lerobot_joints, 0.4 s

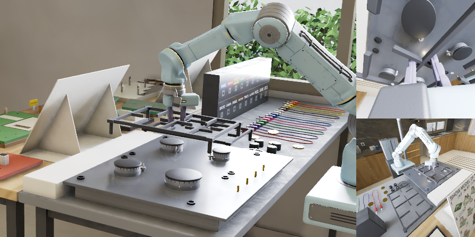R joints -36 46 -38 84 10 72 17, 626 136 151, 0 -1 -100, -70 -71 1, 27. Torso joints 516. Base. Camera -160 1706 585, 43 -87 -23, -89 -45 5
{"j1.pos": -36.1, "j2.pos": 45.6, "j3.pos": -38.4, "j4.pos": 83.7, "j5.pos": 9.8, "j6.pos": 71.9, "j7.pos": 16.6, "grip.pos": 37, "t1.pos": 516.2, "forward.pos": 0.0, "left.pos": 0.0, "turn_left.pos": 0.0}

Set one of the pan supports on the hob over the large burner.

{"j1.pos": -47.6, "j2.pos": 48.1, "j3.pos": -39.9, "j4.pos": 80.1, "j5.pos": 10.7, "j6.pos": 74.7, "j7.pos": 26.4, "grip.pos": 0, "t1.pos": 516.4, "forward.pos": 0.0, "left.pos": 0.1, "turn_left.pos": 0.0}
